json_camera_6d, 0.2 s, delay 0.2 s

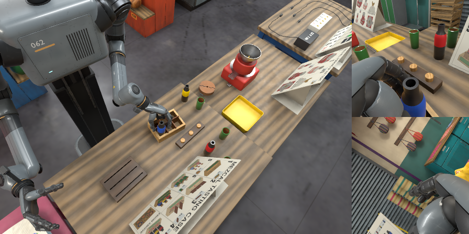R -388 283 684, 100 -6 -3, 3 86 -51, 96, tips 17 -13 122, 29 106 123, 6 107 125, -18 107 121. L -70 47 1011, 10 86 50, -94 24 -23, 52, tips 16 -12 124, 27 -81 125, 6 -81 125, -13 -40 66. Camera 979, 8 -51 -86
{"right": {"position": [-0.388, 0.283, 0.684], "rotation": [-0.056, -0.512, -0.857, 0.031, 0.857, -0.514], "gripper": 0.096, "thumb": [0.017, -0.013, 0.122], "index": [0.029, 0.106, 0.123], "middle": [0.006, 0.107, 0.125], "ring": [-0.018, 0.107, 0.121]}, "left": {"position": [-0.070, 0.047, 1.011], "rotation": [0.321, 0.453, -0.832, -0.942, 0.243, -0.232], "gripper": 0.052, "thumb": [0.016, -0.012, 0.124], "index": [0.027, -0.081, 0.125], "middle": [0.006, -0.081, 0.125], "ring": [-0.013, -0.040, 0.066]}}

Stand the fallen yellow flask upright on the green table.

{"right": {"position": [-0.387, 0.283, 0.684], "rotation": [-0.056, -0.512, -0.857, 0.033, 0.857, -0.514], "gripper": 0.096, "thumb": [0.017, -0.013, 0.122], "index": [0.029, 0.106, 0.124], "middle": [0.006, 0.107, 0.125], "ring": [-0.018, 0.107, 0.121]}, "left": {"position": [-0.069, 0.027, 0.990], "rotation": [0.321, 0.453, -0.832, -0.942, 0.243, -0.232], "gripper": 0.052, "thumb": [0.016, -0.012, 0.124], "index": [0.027, -0.080, 0.125], "middle": [0.006, -0.082, 0.125], "ring": [-0.013, -0.041, 0.066]}}
